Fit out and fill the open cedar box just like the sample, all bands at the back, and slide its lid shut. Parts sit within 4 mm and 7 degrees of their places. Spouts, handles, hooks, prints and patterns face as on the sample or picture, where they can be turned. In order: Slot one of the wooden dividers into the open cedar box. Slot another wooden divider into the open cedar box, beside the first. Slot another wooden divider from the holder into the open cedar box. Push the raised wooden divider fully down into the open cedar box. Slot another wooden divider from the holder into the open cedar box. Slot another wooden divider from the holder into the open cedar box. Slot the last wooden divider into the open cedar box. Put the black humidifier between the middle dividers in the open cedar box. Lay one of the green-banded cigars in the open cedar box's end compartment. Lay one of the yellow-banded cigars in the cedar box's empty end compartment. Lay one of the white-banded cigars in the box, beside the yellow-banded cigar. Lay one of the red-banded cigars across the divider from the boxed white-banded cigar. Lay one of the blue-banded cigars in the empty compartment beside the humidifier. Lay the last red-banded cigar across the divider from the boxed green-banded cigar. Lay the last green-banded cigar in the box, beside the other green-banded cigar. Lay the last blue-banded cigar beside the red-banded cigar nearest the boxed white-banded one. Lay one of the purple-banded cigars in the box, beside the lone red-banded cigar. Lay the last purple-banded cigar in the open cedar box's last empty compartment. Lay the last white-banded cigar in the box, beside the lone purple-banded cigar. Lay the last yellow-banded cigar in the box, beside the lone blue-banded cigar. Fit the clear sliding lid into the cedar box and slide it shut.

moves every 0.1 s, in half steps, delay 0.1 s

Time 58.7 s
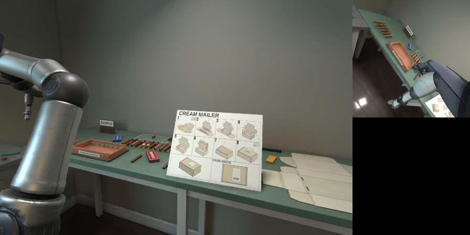C512 R376531411500600500520500598080t513490603i518589604m503590605r489590602e436507354

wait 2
Ri501500500r500491501
Rm501500500r500464495
Ri502500500m502500500r502446473
Rr502457456
Rr502480460
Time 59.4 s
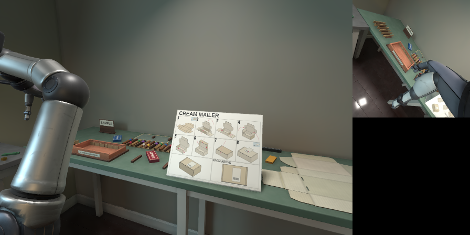C512 R376531411500600500520500598080t513490603i519589604m504590605r489554596e436507354

hold
hold
Rr500500498
Rr500500499 B503501502
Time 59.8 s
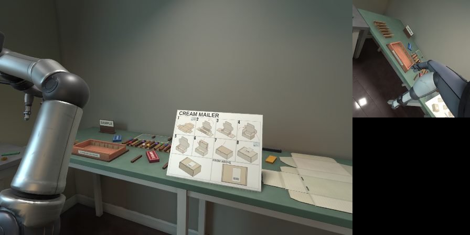C512 R376531411500600500520500598080t513489603i520589604m505590605r491534557e436507354

B510505507
R499500503 B519511514
B529517521
B538521526
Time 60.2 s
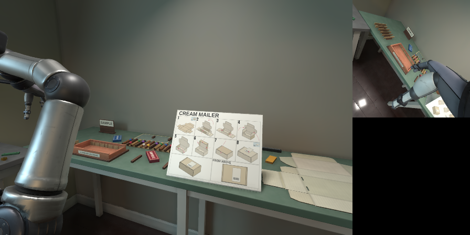C512 R373530414500600500518500598080t513489603i520589604m505590605r491534556e434507359

B545525531
B550528536
B554531539
B556532541
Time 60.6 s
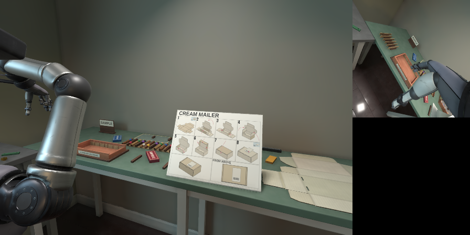C512 R353531437500600500507500600080t513489603i520589604m505590605r491534556e418507392

B556533541
B555532540
B553531538
B549528535
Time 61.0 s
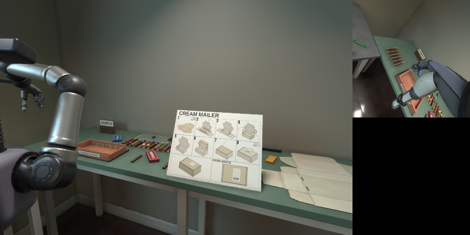C512 R331531456500600500497500600080t513489603i520589604m505590605r491534556e404507415

B543524531
B536520526
B528515520
B519510513
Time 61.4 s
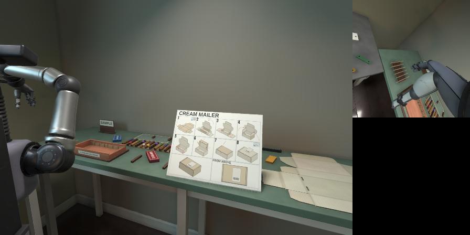C512 R310531472500600500487500599080t513489603i520589604m505590605r491534556e386507438

B509505506
hold
hold
hold
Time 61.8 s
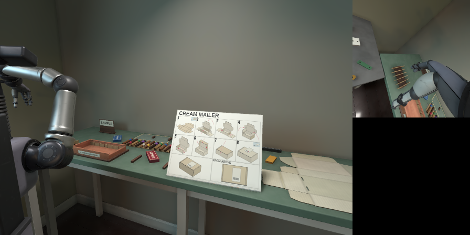C512 R304531475500600500484500599080t513489603i520589604m505590605r491534556e381507443

hold
hold
hold
hold
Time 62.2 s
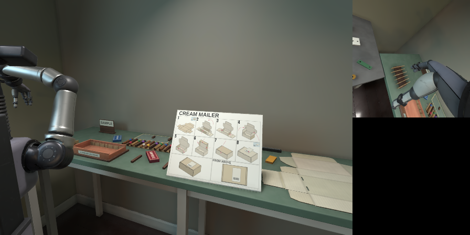C512 R304531475500600500484500599080t513489603i520589604m505590605r491534556e381507443

R499498498
R500492500e500492500
R500480500e500480500
R499466498e500466500
R499452498e500454500
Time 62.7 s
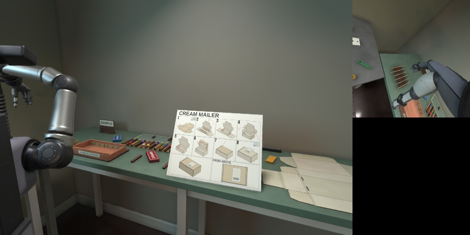C512 R305529475500600500484500599080t513489603i520589604m505590605r491534556e381504443

R497440499e497446499
R497432499e497442497
R497436499e497442497
R500442500e499444498
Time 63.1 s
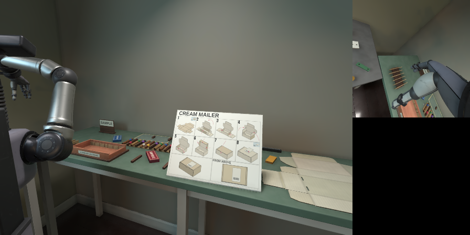C512 R305520475500600500485500599080t513489603i520589604m505590605r491534556e381497443

R500446500e500446500
R500446500e500446500
R499444498e500446500
R497444499e500446500
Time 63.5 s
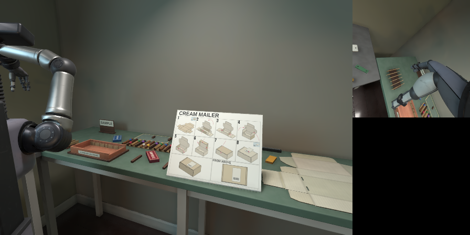C512 R305509475500600500484500599080t513489603i520589604m505590605r491534556e381486443

R497444499e500446500
R498446501e500446500
R500448500e501446502
R500448500e503446501
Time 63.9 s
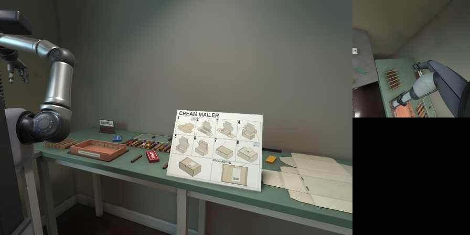C512 R304500475500600500484500599080t513489603i520589604m505590605r491534556e381477443

R499446498e500446500
R499446498e500446500
R499448498e500446500
R499454498e503448501
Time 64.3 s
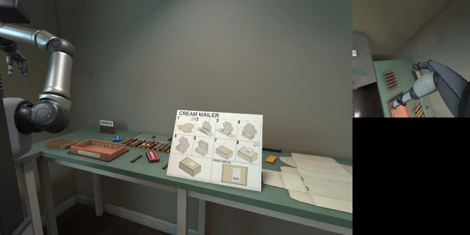C512 R305492475500600500484500599080t513489603i520589604m505590605r491534556e381470443

R498464501e503454503
R498478501
hold
hold
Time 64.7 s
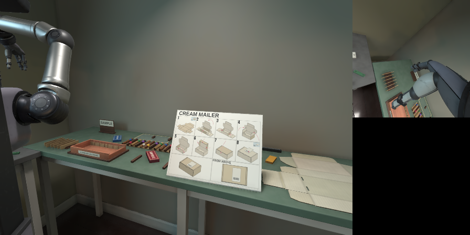C512 R304486475500600500484500599080t513489603i520589604m505590605r491534556e381462443

hold
hold
R499504503497496499500
R493516511492490496500
R489534521485480493500e494510519
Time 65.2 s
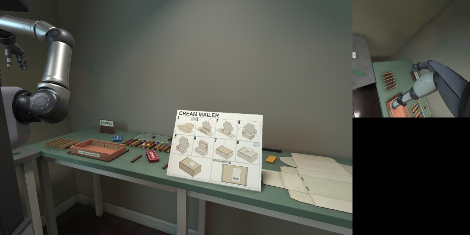C512 R304486475500600500484500599080t513489603i520589604m505590605r491534556e381462443

R483554534479468491500e490514525
R477572547473458491500e489520532
R474588557470448494500e486530542
R472602568470442499500e484538549
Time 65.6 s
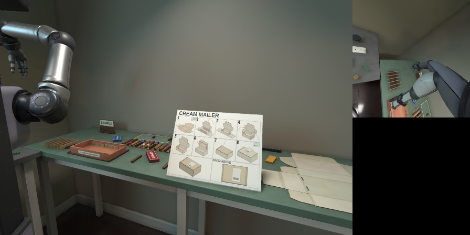C512 R302495481507599487466514593080t513489603i520589604m505590605r491534556e379466449

R473612576472438504500e484544553
R474620585478436510500e483550556
R478626589486438518500e483554556
R483628596495442521500e484560553
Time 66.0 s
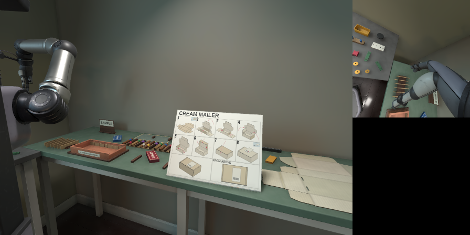C512 R298512492512596475439527574080t513489603i520589604m505590605r491534556e377471456

R491628600505448524500e485560551
R498626601515456522500e487560545
R505622599521462522500e488558541
R513614591526470518500e489554534
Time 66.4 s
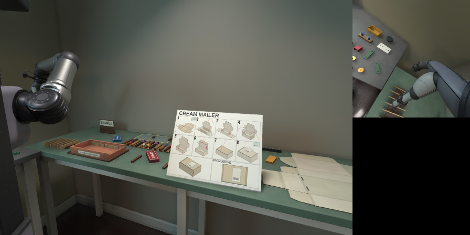C512 R296534508507597477416518551080t513489603i520589604m505590605r491534556e374481465

R518600581528476513500e491548527
R520584570526482507500e493542522
R518564553523488504500e494534519
R512544538518492502500e496524512
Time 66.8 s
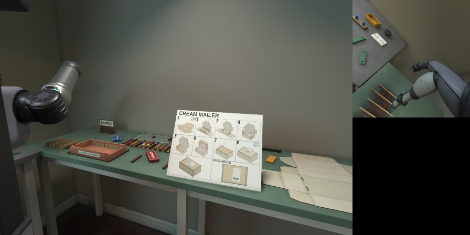C512 R298553525500600494407503538080t513489603i520589604m505590605r491534556e372492471

R508524521e498512505
hold
hold
hold
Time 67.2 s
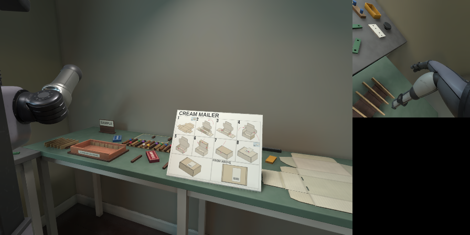C512 R300558529500600499407500535080t513489603i520589604m505590605r491534556e372493472

hold
hold
hold
R498496494
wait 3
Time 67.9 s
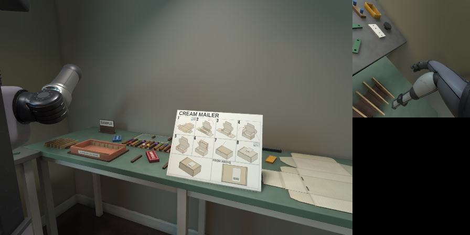C512 R300558529500600500407500536080t513489603i520589604m505590605r491534556e371493472

hold
R499518498t500508501i500489501m500492500
R499542498t500512501i500485501m500488500
R499576498t500512501i500487500m500488500
R498602501t500512500i500489500m500488500
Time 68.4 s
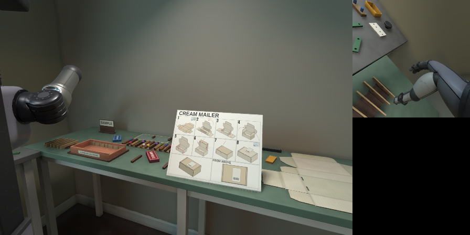C512 R300563529500600500407500536064t513500605i520575605m505579605r491534556e371496473

R496618501t500512500i500488500m500488500
R496620501502500499500t500513500i500488500m500488500
R497600499t500512500i500488500m500488500
R497574499t500510500i500488500m500488500
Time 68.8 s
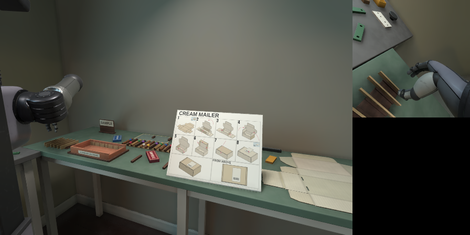C512 R299581529500600500406500535039t513513605i520563605m505566605r491534556e370504475

R499544498t500510500i500492500m500488500
Rt500510500i500494500m500495500
Rt500504500m500494500
Rt500504500
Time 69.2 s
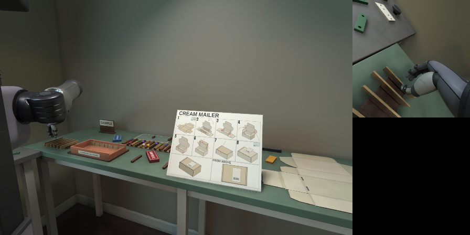C512 R299589529500600500406500535016t513525605i520552606m505554606r491534556e368511477

Rt500503499i500497499m500497499r500500499
Rt501510497i499494498m500495498r500500498
R497504499t500501500i500500499m500499500r501500500
R497518503i500502501m500501501r500500501
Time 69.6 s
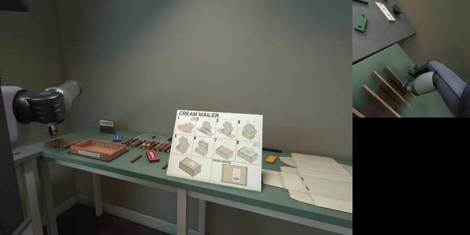C512 R299589529500600500407500535005t513531603i519548604m505549604r492534555e368511477

R497530503m500502501r500500501
R497536503
R498532501t500505500i500495500m500495500
R499522498i500494500
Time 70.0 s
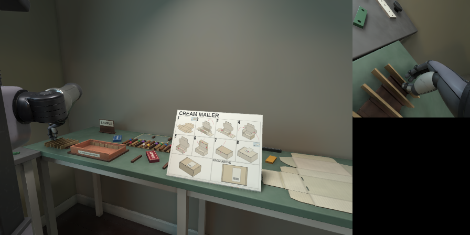C512 R299594530500600500406500535009t513528605i520550606m505550605r492534556e367516477

R501512497t500505500i500494500m500494500
Rt500505500i500494500m500494500
Rt500502499i500498499m500499499
Rt500506497i499497498m500498498r500500499
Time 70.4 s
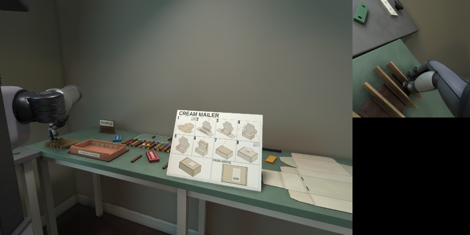C512 R299596530500600500406500535001t513532605i520545606m505545606r492534556e367517477

Rt501511495i499496497m500497497r500500497
Ri499496498
Rt501509497
R499496498m499496498r500500498
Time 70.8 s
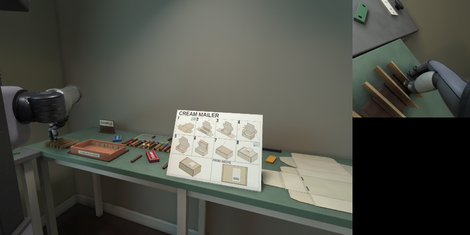C512 R299596530500600500406500535000t513533604i520545605m506545605r492534553e367517477

R499494498i499495498r500500498
R499486498
R499476498r500500498
R499460498
R502448495
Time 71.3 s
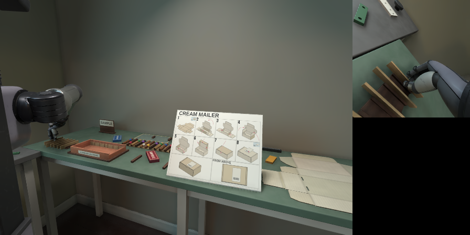C512 R299594530500600500406500535000t513533604i520545605m505545605r492534551e367516477

R521436488r500501498
R548430480
R582446467
R608470457
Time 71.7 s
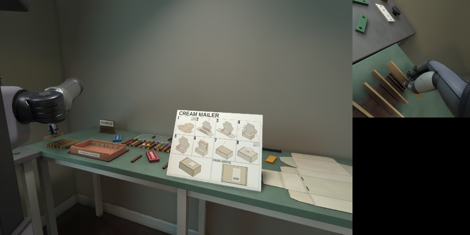C512 R303584528500600501407500536000t513533604i520545605m505545605r492535548e375503476

R622488450r500501499
R628496448
R627498446
R627500446
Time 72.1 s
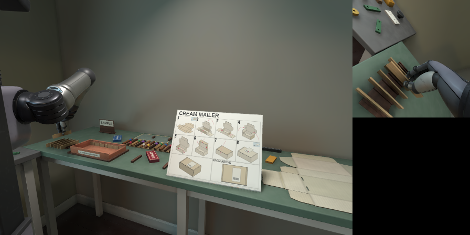C512 R321581522500600501407500536000t513533604i520545605m505545605r492535547e389496474

R627498446
R628498448
R628498448
R626500448
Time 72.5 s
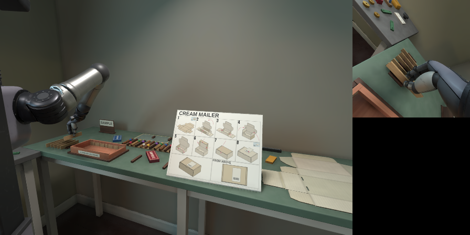C512 R343581513500600501407500536000t513533604i520545605m505545605r492536547e408492468

R626500448
R626500448
R626498448
R628498448
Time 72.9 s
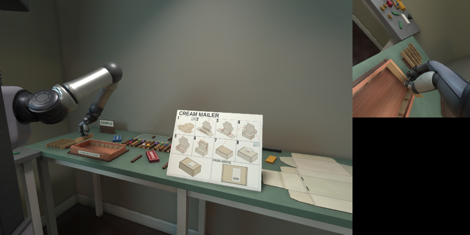C512 R368581504500600501407500536000t513533604i520545605m505545605r492536547e431492452

R628498448
R626500448
R615506453e552516410
R605512456e511474445
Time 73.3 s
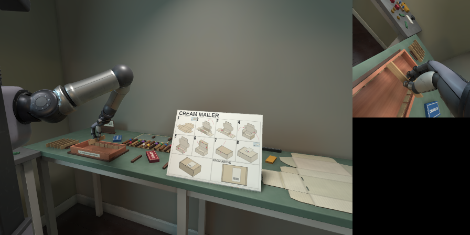C512 R387581496500600501407499536000t513533604i520545605m505545605r492536547e442496439

R589514464e486452475
R572516475e480454493
R546512487e487474499
R525508493e494490500
